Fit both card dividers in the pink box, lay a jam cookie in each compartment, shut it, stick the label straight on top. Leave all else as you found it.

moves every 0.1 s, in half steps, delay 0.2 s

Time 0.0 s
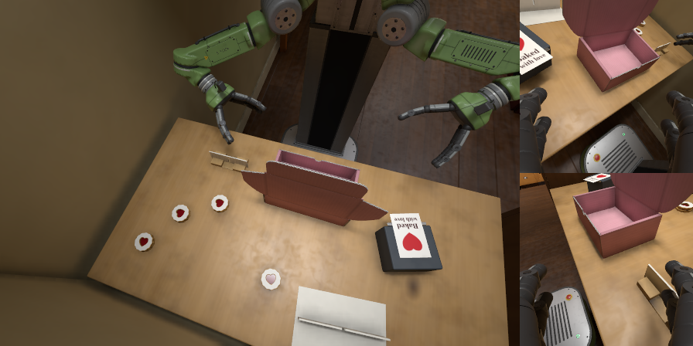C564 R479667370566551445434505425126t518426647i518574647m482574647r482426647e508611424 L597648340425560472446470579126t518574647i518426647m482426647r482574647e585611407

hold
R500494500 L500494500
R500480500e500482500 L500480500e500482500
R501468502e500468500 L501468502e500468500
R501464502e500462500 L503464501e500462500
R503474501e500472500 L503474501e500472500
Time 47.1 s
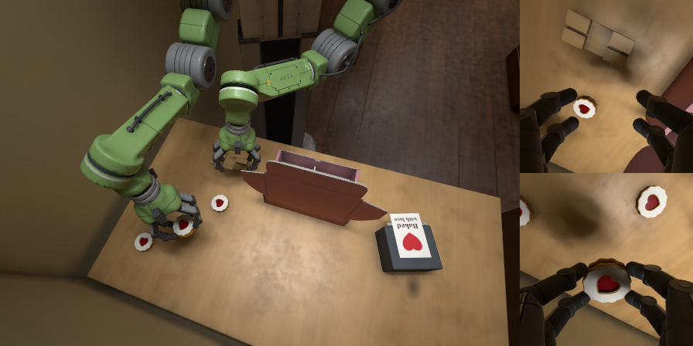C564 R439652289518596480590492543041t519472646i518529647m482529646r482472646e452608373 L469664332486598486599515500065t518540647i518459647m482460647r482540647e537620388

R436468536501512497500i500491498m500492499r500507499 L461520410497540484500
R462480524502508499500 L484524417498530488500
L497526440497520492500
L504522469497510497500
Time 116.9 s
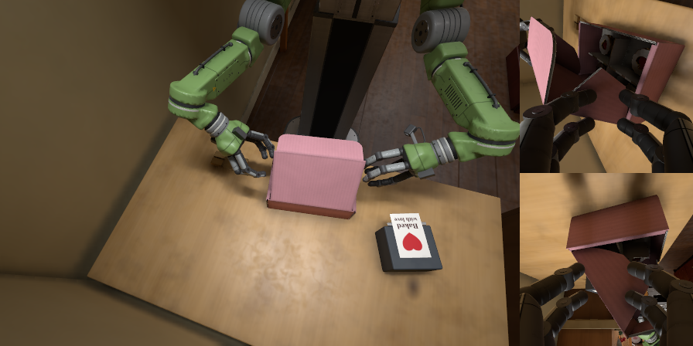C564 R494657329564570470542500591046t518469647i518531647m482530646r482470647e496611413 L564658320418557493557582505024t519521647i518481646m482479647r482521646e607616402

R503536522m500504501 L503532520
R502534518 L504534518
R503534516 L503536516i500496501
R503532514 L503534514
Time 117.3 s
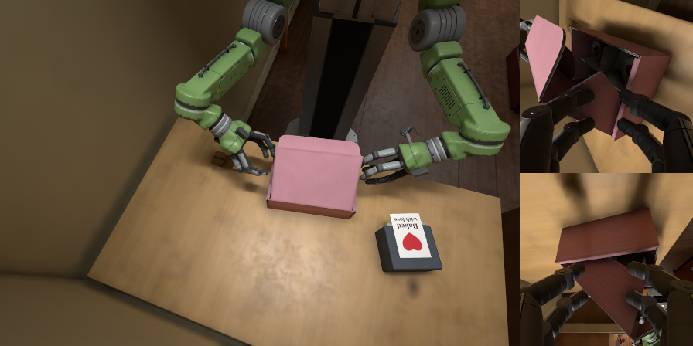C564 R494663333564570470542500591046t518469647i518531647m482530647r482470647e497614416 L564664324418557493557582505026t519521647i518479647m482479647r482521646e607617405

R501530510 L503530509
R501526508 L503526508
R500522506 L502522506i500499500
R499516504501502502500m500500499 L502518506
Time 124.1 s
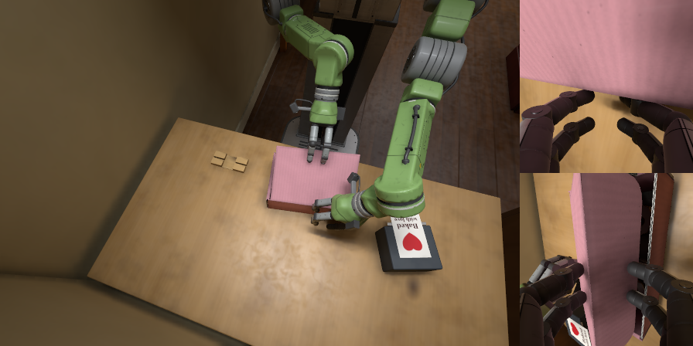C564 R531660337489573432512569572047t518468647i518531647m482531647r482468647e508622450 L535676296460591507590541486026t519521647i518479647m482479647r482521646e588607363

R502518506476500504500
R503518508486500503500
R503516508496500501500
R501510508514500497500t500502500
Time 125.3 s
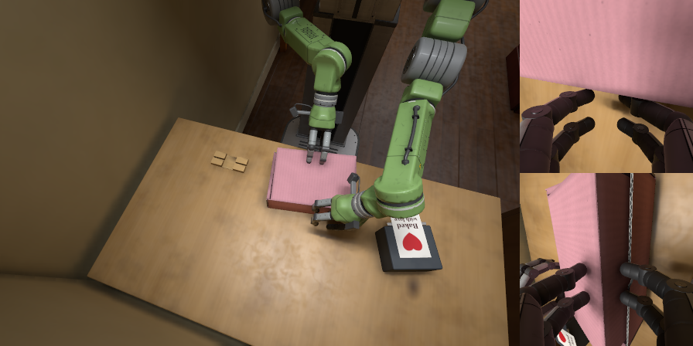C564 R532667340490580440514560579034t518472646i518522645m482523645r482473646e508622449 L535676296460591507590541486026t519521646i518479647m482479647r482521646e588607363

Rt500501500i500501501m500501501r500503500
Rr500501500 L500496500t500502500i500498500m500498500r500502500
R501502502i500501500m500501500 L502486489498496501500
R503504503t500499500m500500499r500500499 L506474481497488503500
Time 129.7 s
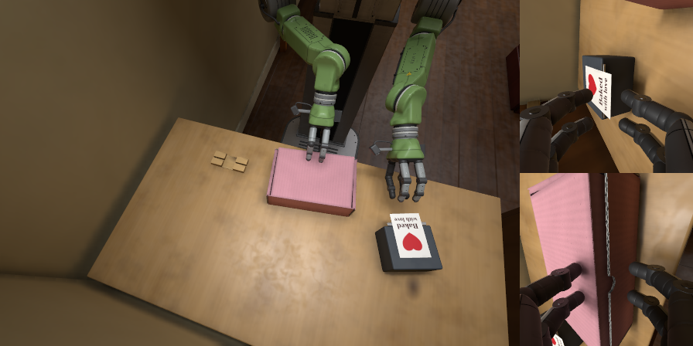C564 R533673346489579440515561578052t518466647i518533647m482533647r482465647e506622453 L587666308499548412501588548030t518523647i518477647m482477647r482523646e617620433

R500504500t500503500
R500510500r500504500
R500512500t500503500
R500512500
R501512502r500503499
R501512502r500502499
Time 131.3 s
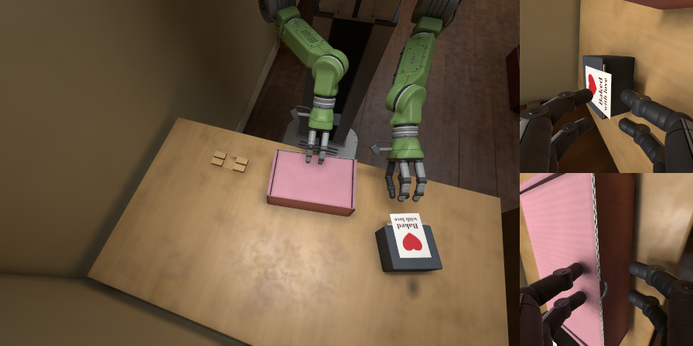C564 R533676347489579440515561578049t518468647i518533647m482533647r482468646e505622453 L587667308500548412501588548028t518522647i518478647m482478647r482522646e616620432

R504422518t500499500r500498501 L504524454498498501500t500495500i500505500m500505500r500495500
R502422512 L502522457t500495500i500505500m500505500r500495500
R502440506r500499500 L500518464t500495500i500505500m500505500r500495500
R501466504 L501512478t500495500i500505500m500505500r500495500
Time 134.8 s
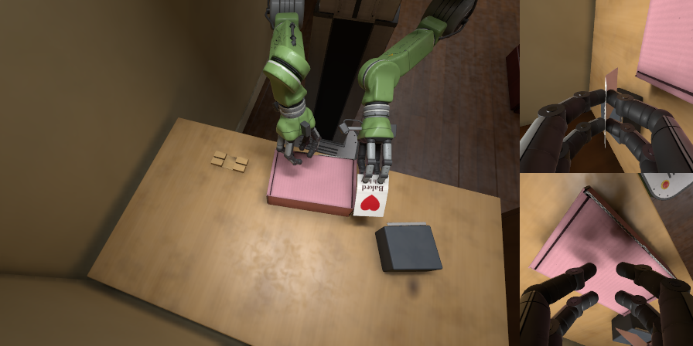C564 R518656334523595480587489549016t518484645i518516645m482514645r482485645e510610420 L558652318492546412504589546000t518505645i518493646m482493646r482505645e622620421

R463496466528546457500i500503501 L404504560502510499500
R464496470526544459500 L410504558500510500500
R468494473524540464500 L434514543
R474496479519534470500 L459522529501504502500
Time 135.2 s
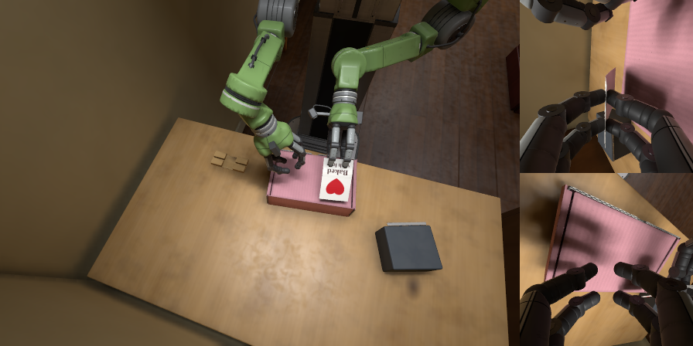C564 R511655327546588488588455514020t518482646i518518646m482517646r482482646e503604407 L538652330487547413507588546000t518505645i518493646m482493646r482505645e617622413

R483498487514524480500m500501500 L484516514
R491498492508514487500
R497498497504506494500
hold
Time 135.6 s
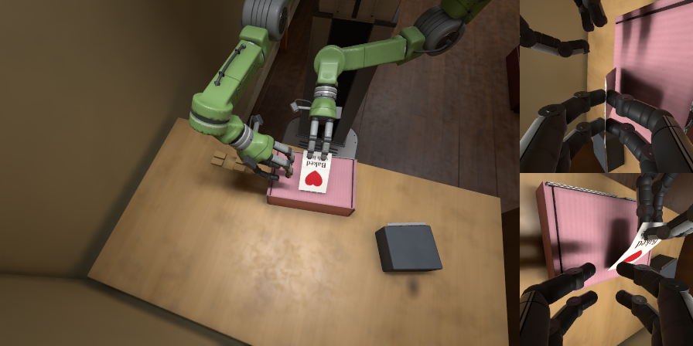C564 R506654323560579488579439489022t518481646i518519646m482519647r482481647e497601401 L530656335485547413508588546000t518505645i518493646m482493646r482505645e614623411

hold
hold
L497500497499504498500
R503498501 L495502491499506498500
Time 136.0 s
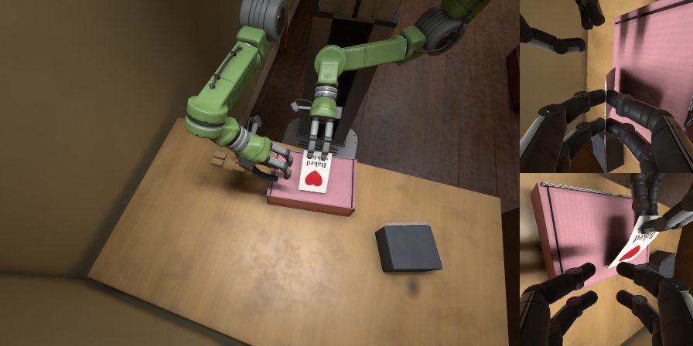C564 R506654322561578488577438486022t518481646i518519646m482519647r482481647e497601401 L531656335485547413508588546000t518505645i518493646m482493646r482505645e614623411

L497506491
L499510492500502500500
L501514497502502499500
L501516502504500501500
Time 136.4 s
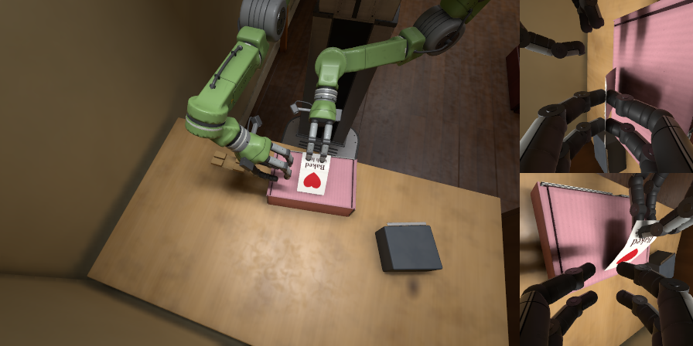C564 R506654322561579488577438487022t518481646i518519646m482519647r482481647e497601401 L530657333483547413510588546000t518505645i518493646m482493646r482505645e614623411

L501518510510500499500
L502520512516500497500
L504522513521500495500
R504500501 L504522513526500495500
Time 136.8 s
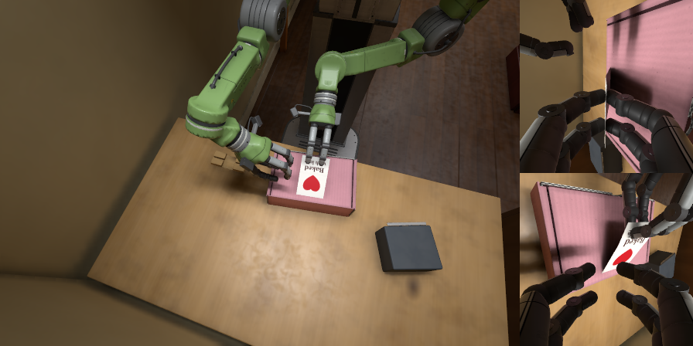C564 R506654322561579488577438487022t518481646i518519646m482519647r482481647e497601401 L530661333483551416511586550000t518505645i518493646m482493646r482505645e613623411

R523502499500502500500 L503520509532500494500
R544506493 L502518506535500492500
R568510490 L501516504533500493500
R582514487 L501512504530500494500
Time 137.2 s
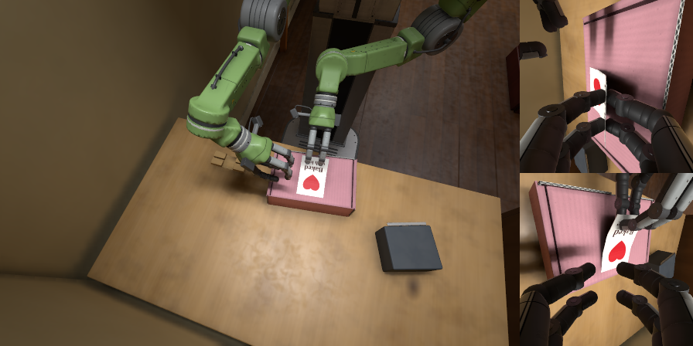C564 R508654322561579488577438486022t518481646i518519646m482519647r482481647e499601401 L530666336485567427514574566000t518505645i518493646m482493646r482505645e610622410

R588516485500502500500 L501506502518500498500
R582520487
R558532491
R535544497
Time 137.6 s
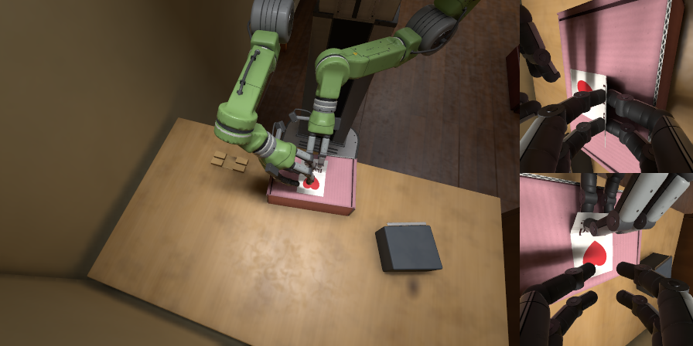C564 R525658318560579488577438485022t518481646i518519646m482519647r482481647e505604401 L530668336487579440516562577000t518505645i518493646m482493646r482505645e607621409

R513542500
R503532501 Lt500492496i500516492m500516492r500489495
R498522501
R501516502
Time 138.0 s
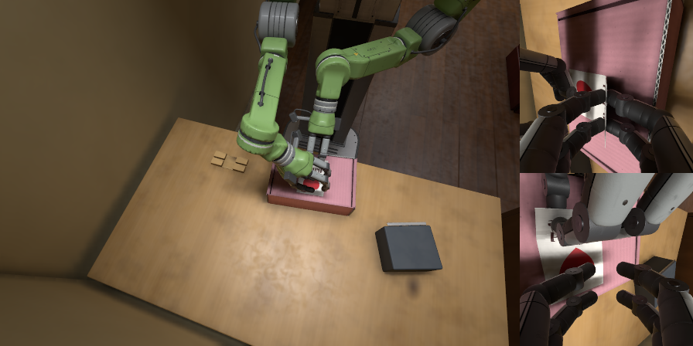C564 R531666317561579488577438485022t518481646i518519646m482519647r482481647e506606400 L531668336487579440516562577000t518505645i518493646m482493646r482505645e607621409

hold
Rt500499501
Rt500498501r500498501
hold
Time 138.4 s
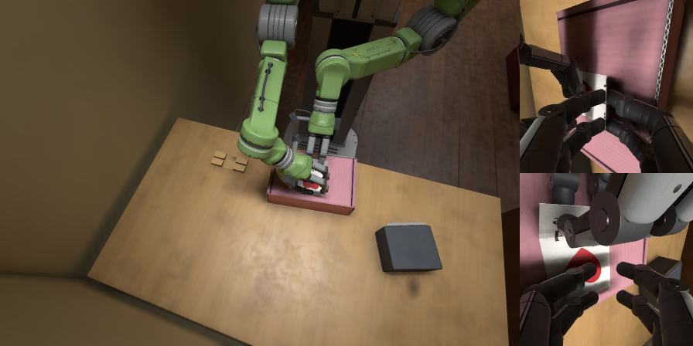C564 R531668317561579487577438485021t518483646i518519646m482519647r482483646e506607400 L531668336487579440516562577000t518505646i518493646m482494646r482505645e607621409

Rt500497501r500497501 Lt500493497i500512495m500512495r500491496
Lt500498499i500504498m500504498r500497499
Rr500496501 Lt500501500i500499500m500499500r500501500
Rt500496502 Lt500501500i500499500m500499500r500501500
R501504502 Lt500502500i500498500m500498500r500502500
Rt500496502r500496501 Lt500503500i500498500m500498500r500503500
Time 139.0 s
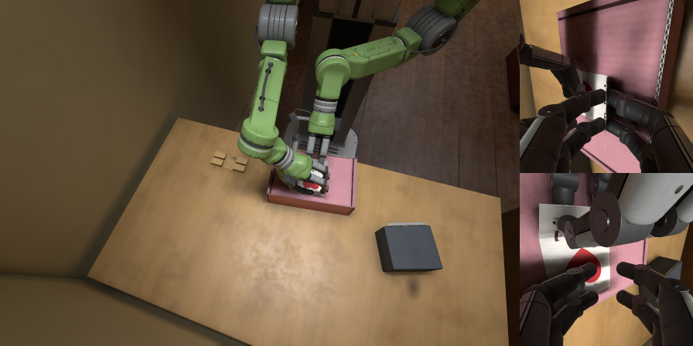C564 R531668317560579487577438485021t518482646i518519646m482519647r482482646e506607400 L531668336487579440516562577000t518506646i518492646m482492646r482506645e607621409

Lt500507500i500494500m500494500r500507500
Rt500495501r500495501 L501498502t500513500i500490500m500490500r500513500
Rt500494501 Lt500513500r500514500
Lt500511500r500512501
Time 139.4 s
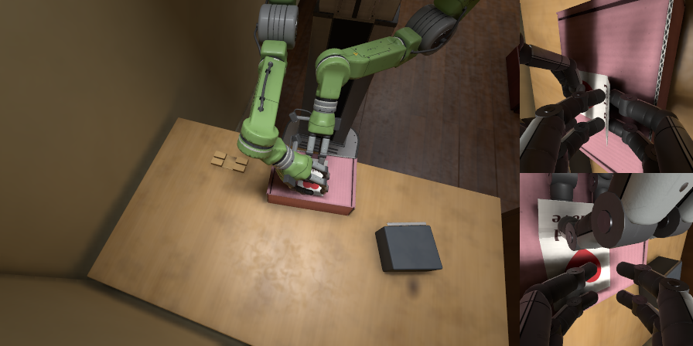C564 R531668317561579487577438485021t519483646i518519646m482519647r482482646e506607400 L531668336487579440516562577006t518511646i518489646m482489646r482511646e607621409

Rt500494502r500495502 Lt500507500r500508501
Rt500493502r500494502 L502498506t500504500i500501500m500501500r500504500
Lt500496499i500507498m500507498r500494498
Rt499493502 Lt500490498i500513496m500513496r500487496
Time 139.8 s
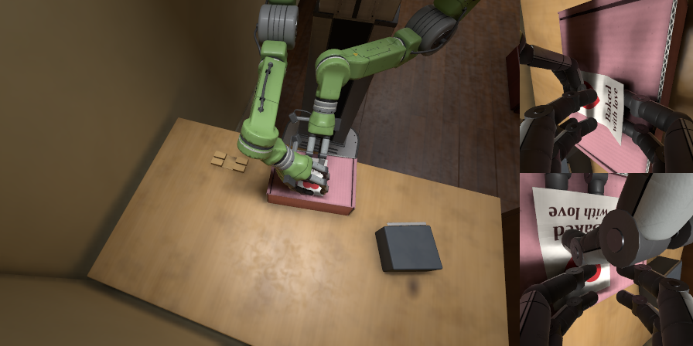C564 R531668317561579487577438485021t519482646i518519646m482519647r482482646e506607400 L530668336487578439516562577024t518521646i518482646m482482646r482522646e607621409

L502498506502500499500t500488497i500516494m500515494r500483495
Rr500494502 L501496504509500497500
L502494506518500496500t500496499i500505499m500504499r500494498
L502492512520500495500t500500501i500498502m500499502r500499500
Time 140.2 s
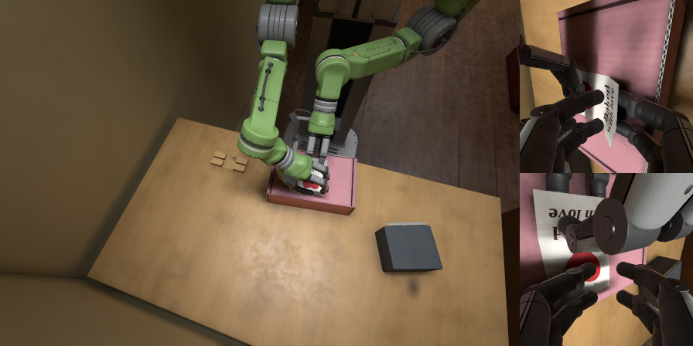C564 R531668317561579487577438485022t518482646i518519646m482519647r482481646e506607400 L531668336487579440516561577001t518512644i518495642m482494642r482511644e606621409

L505490521518500496500t500501502i500496503m500497503r500502501
Rt500493503 L510490535r500502501
Rt500492503r500494502 L522490545500500500500i500497502m500497502
L550480553488500502500
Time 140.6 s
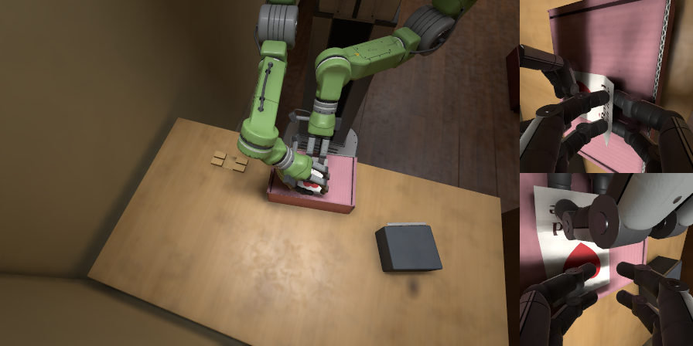C564 R531668317561579487577438485021t518482646i518519646m482519647r482481647e506607400 L531668339490586450517551584002t518512645i518494643m482494644r482511645e605619408

L579472553480500503500i500498501
L600460546474500505500m500499501r500502501
R502504506t500492502e500500500 L607456536472500505500t500501501m500499501e628478541
R503492508 L608454518472500505500t500507501i500490502m500490502r500508502
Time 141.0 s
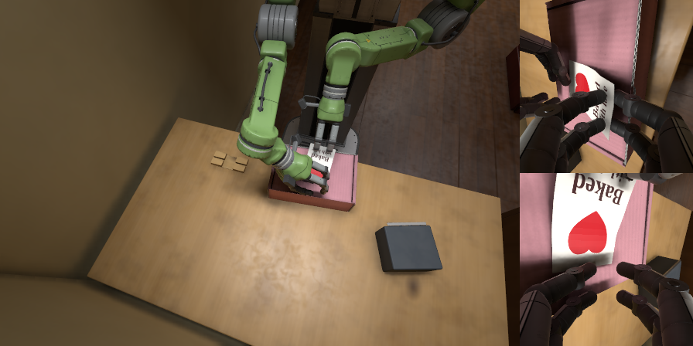C564 R531668317561578487577438485022t519481647i518519646m482519647r482481647e506607400 L542663348488581442517559579004t518512646i518492645m482492645r482511645e624617416

R503480516 L603452505474500505500m500490501r500509501
R506480536r500498500 L584458499478498503500i500491501r500509501
R509488558500500500500t500503499r500503499 L561470500482498502500r500506500
R512498574t500506498r500504498 L532484502r500504500
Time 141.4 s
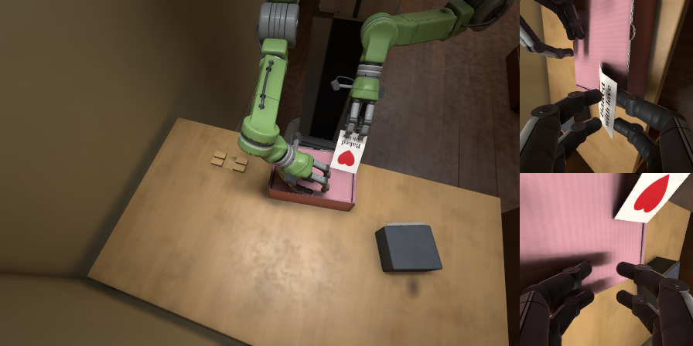C564 R531665319560579487577438485029t518474649i518519646m482519647r482476648e507606403 L563654351485569429514572567018t518518647i518484647m482484647r482519647e646610424

R513500570t500506498r500504499 Lr500502500
R508510548t500504499 Lr500501500e501534497
R504518524 Lr500499500
R501520508 Lr500498500
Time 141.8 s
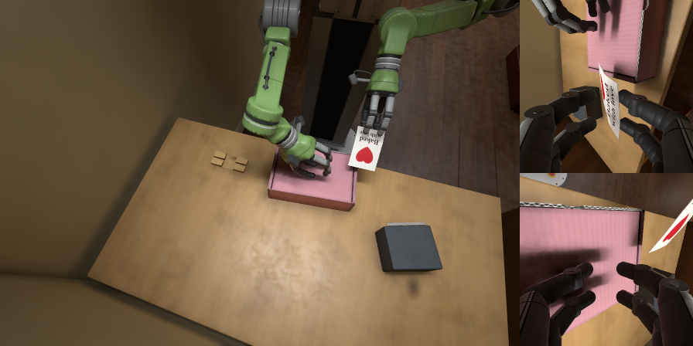C564 R534665332560579487577439485024t518479647i518519646m482519647r482480647e509609416 L569651351485564425513576563022t518519647i518481647m482481647r482523647e650608426

R500518500 Lr500497500
Lr500497500
R499500503t500499500 Lr500497500
R496480506
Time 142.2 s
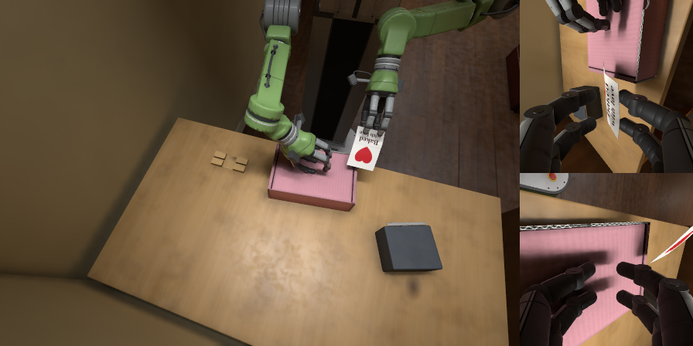C564 R534668333560579487577438485021t519482646i518519646m482519647r482482646e509610417 L569651351485564425513576563022t518519647i518481647m482481647r482521647e650608425

R486460509t500498500
R460446518 Lr500499499
R432448529e489488516
R414450538
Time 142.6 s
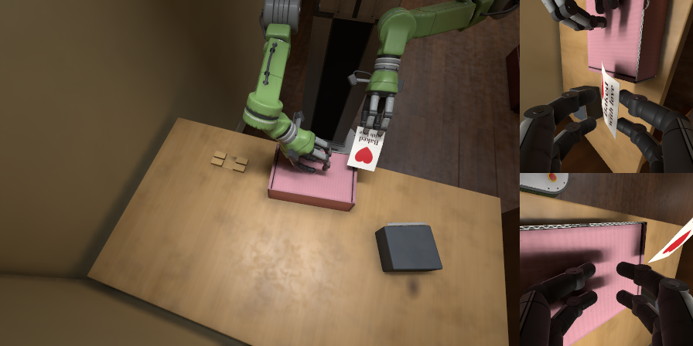C564 R532663334560579487577438485023t518481647i518519646m482519647r482481647e508608418 L569651351485564425513576563022t518519647i518481647m482481647r482519647e650608425

R410456539t500501500
R426466531
R449476524
R473486513 Lr500501501
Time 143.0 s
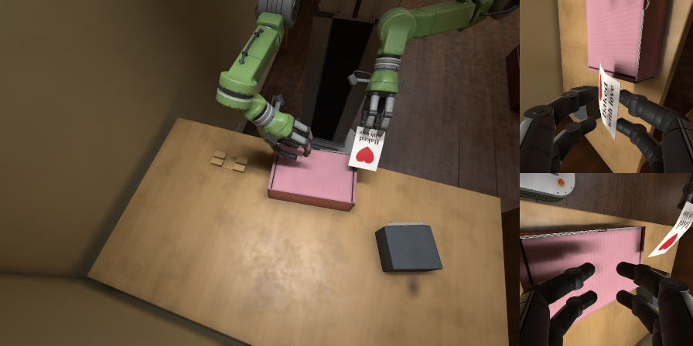C564 R515654341560579487577438485023t518481646i518519646m482519647r482481647e505605421 L569651351485564425513576563022t518519647i518481647m482481647r482518646e650608425

hold
hold
hold
hold
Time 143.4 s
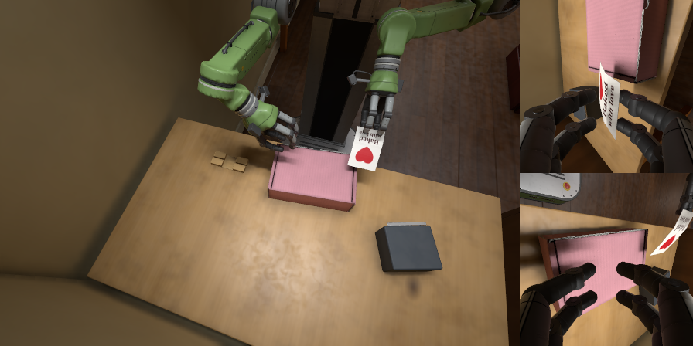C564 R510651343560579487577438485022t518481646i518519646m482519647r482481647e505603421 L569651351485564425513576563022t518519647i518481647m482481647r482519647e650608425

hold
hold
hold
R497504480498500501500 L480500496
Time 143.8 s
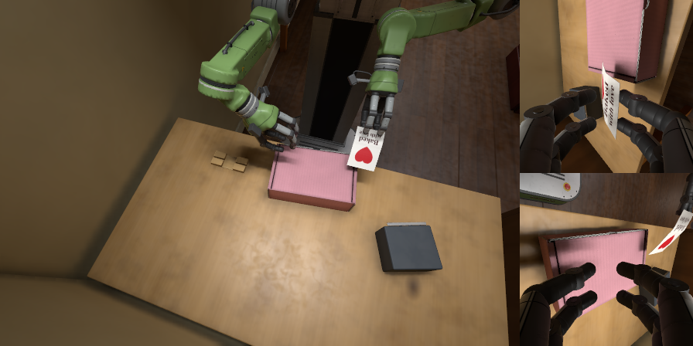C564 R510652343560579488577438485022t518481646i518519646m482519647r482481647e505603421 L569651351485564425513576563022t518519647i518481647m482481647r482519647e650608425

R492510458496500501500 L456500488499498498500
R488514441494500500500 L437500481499496496500
R487514437494500500500 L428500476499494496500
R488512441 L425500477499494496500r500499499
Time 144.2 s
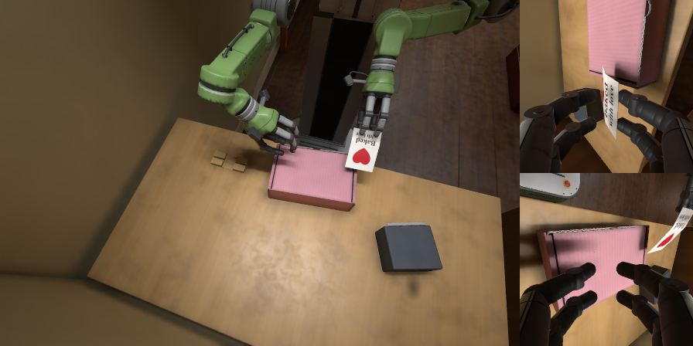C564 R510653338560579487578438486022t518481646i518519646m482519647r482481647e502604415 L563651349486564425513577563022t518519647i518481647m482481647r482519647e642613421

R492510452496500501500 L423500478499494496500
R498504475 L425498479499494498500
R500500494 L426498481499496498500
R501498504498502501500 L428500482501496497500
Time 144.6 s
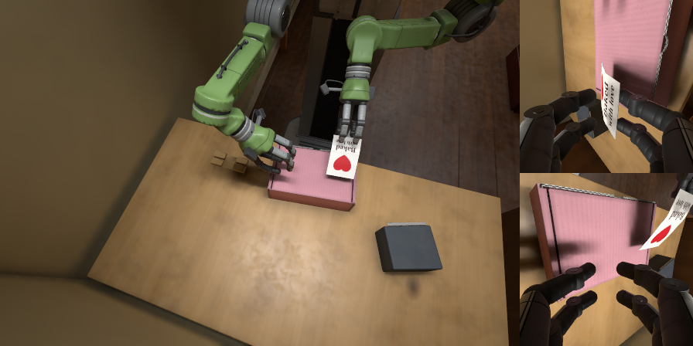C564 R508656326561578485577438488022t518481646i518519646m482519647r482481647e499604407 L548651344491564423513577563022t518519647i518481647m482481647r482518646e624620414

L435504482501496496500r500501500
L453514486r500501501
L472522493
L490518497
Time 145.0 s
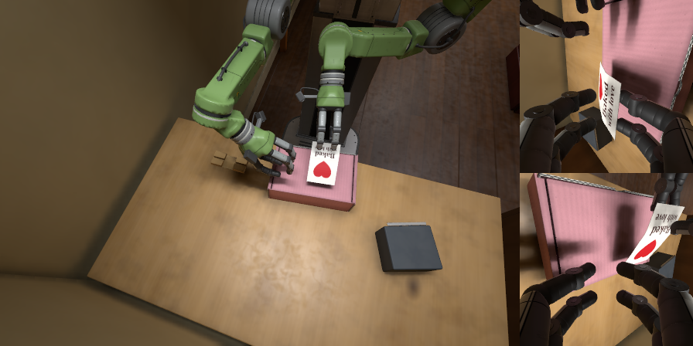C564 R508656326560578484578438488022t518481646i518519646m482519647r482481647e500604408 L534652340496564423513577563022t518519647i518481647m482481647r482519646e609622410

hold
hold
hold
hold
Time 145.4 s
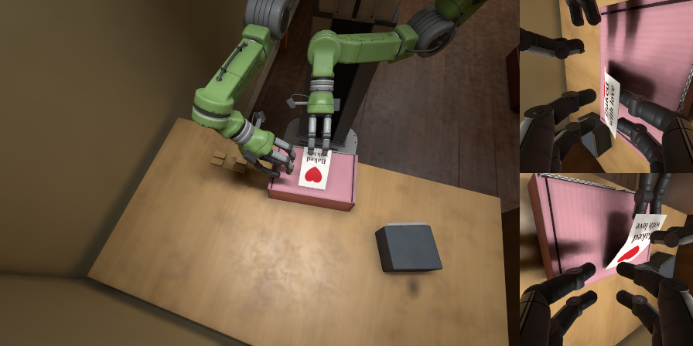C564 R507656326560578484578438488022t518481646i518519646m482519647r482481647e500604408 L532655339496564423513576563022t518519647i518481647m482481647r482519647e608622409

hold
hold
L501506502
L501512502
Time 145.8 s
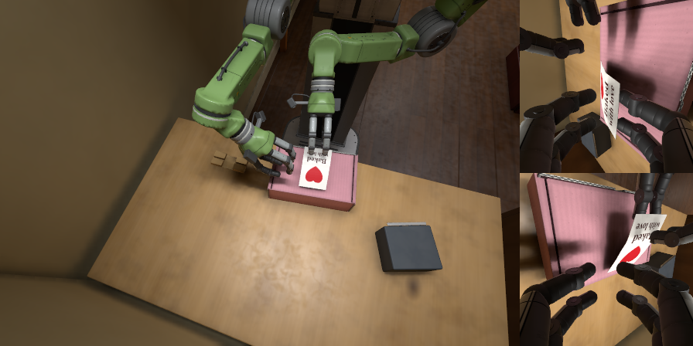C564 R507656326560578484578438488022t518481646i518519646m482519647r482481647e500604408 L532655339495564423513576563022t518519647i518481647m482481647r482519647e608622409

L501516504r500500499
L501514504
L502514506502498499500
L503514508504498499500
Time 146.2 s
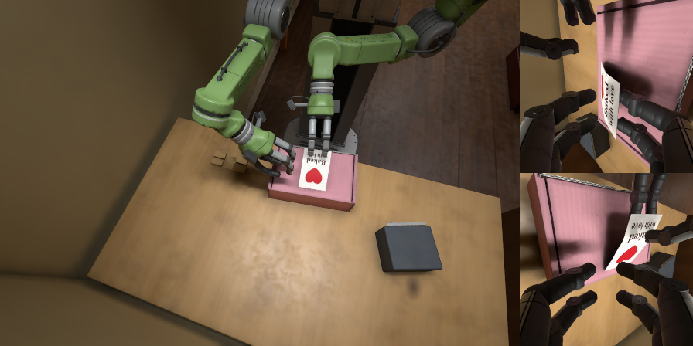C564 R508656326560578484578438488022t518481646i518519646m482519647r482481647e500604408 L532658339496564423513576563022t518519647i518481647m482481647r482519647e608623409

L503516509508500499500
L503518509512500498500
L502518506516500497500r500499501
R504500501 L501516502518500496500
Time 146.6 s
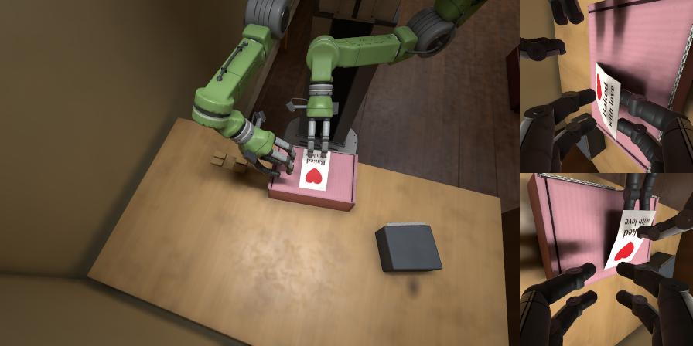C564 R507656326560578484578438488022t518481646i518519646m482519647r482481647e500604408 L532661340496567426513574566022t518519647i518481647m482481647r482519646e608623409

R522502497 L502516499518500498500
R546506493 L502514499516500499500
R568510490 L502512499514500497500
R582514487 L502508499510500499500
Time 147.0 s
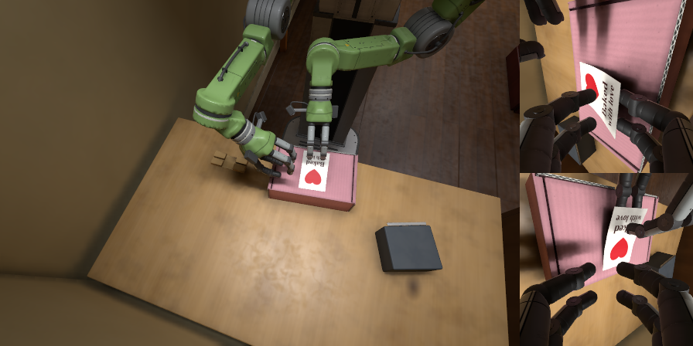C564 R510656326560578484577438488022t518481646i518519646m482519647r482481647e501605408 L532665341498576435514565575022t518519647i518481647m482481647r482519647e605622408

R580522488 L502504499506500498500r500501500
R569530491
R546536499
R527540504
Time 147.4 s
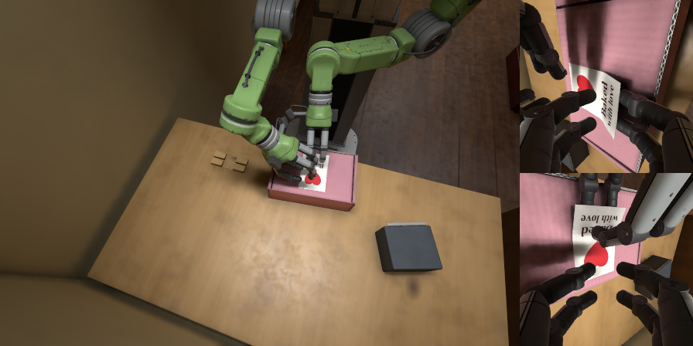C564 R526660323560578484578438488022t518481646i518519646m482519647r482481647e506607408 L532667340499580439515560579022t518519647i518481647m482481647r482519647e604622408

R511532507
R503520503 Lr500500499
R501512502
R501512502 L501500502
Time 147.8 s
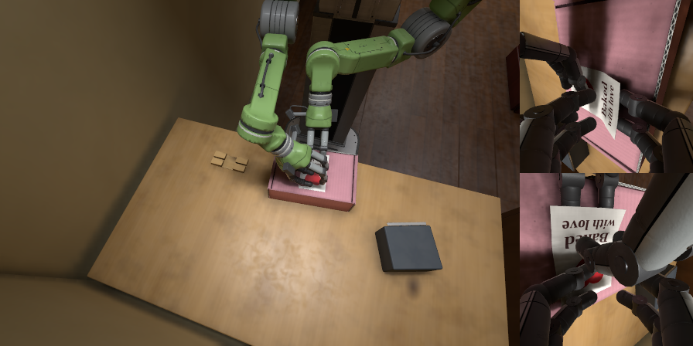C564 R530667323560578484578438488022t518481646i518519646m482519647r482481647e507610409 L532667340499580439515560579022t518519647i518481647m482481647r482519647e604622408

Rt500498501
R503506501t500496501
Rt500495502
hold
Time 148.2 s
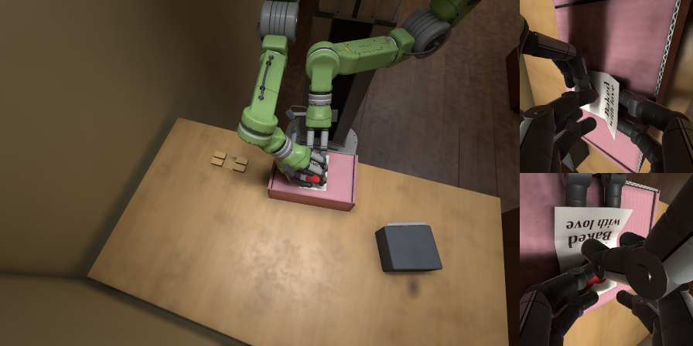C564 R530668323560578484578438488019t519484645i518519646m482519647r482483646e507610408 L532667340499580439515560578022t518519647i518481647m482481647r482519646e604622408

Rt500494502r500497500
Rt499493502
Rt499492503r500496501
Rr500496501 L501498502506500500500
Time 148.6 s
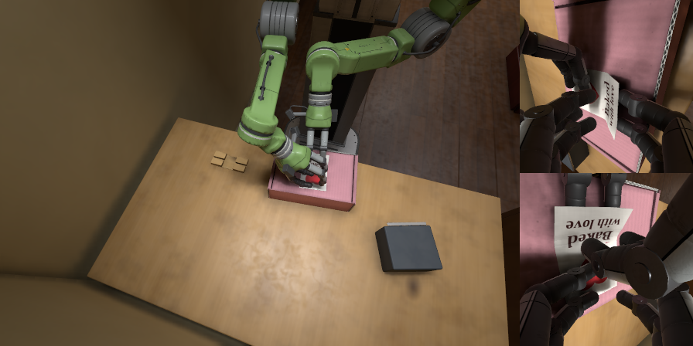C564 R530668323560578484578438488019t519484645i518519646m482519647r482483646e507610408 L532667340499580439516560578022t518519647i518481647m482481647r482519646e604622408

Rt499491503 L501496504514500497500r500500501
Rt499491503r500496501 L503494508518500498500
R501506504t499490503 L503492509518500496500
L503494516514500497500
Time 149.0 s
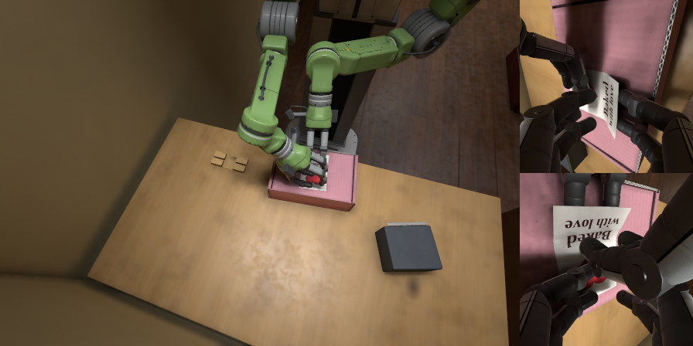C564 R530668323560578484578438488020t518484646i518519646m482519647r482482646e507610408 L532667341500583444516555582022t518519647i518481647m482481647r482519647e602621407

Rt500489503r500495502 L504496518r500500499
Rt500489503 L506500525
Rt500488504 L506498532
L508498535
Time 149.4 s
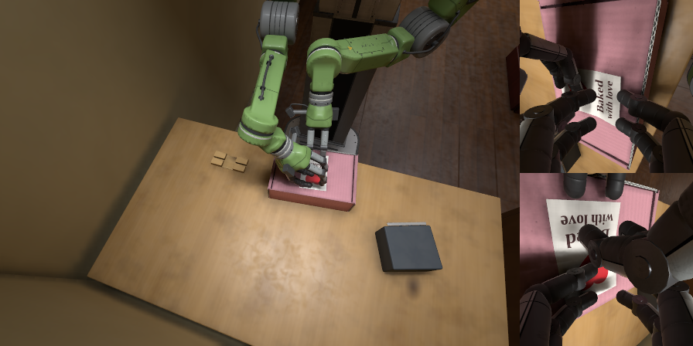C564 R530668323560578484577438488020t518483646i518519646m482519647r482481646e507610408 L533666344501587451517548586022t518519647i518481647m482481647r482519647e602620407

Rt500488503 L506496532
Rt500487503 L505500520
hold
L501500502
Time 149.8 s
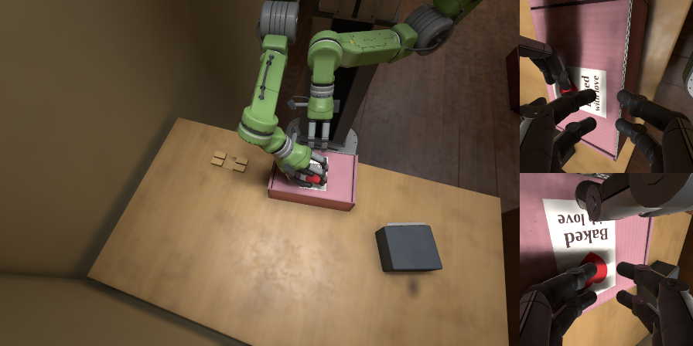C564 R530668323560578484577438488021t518483646i518519646m482519647r482480647e507610408 L534666350501587451517549586022t518519647i518481647m482481647r482519646e605620408

Rt500487503
Rt500486503 L503498501
Rr500497501 L516490505496500499500
L536480513490500501500
L561470519482500504500
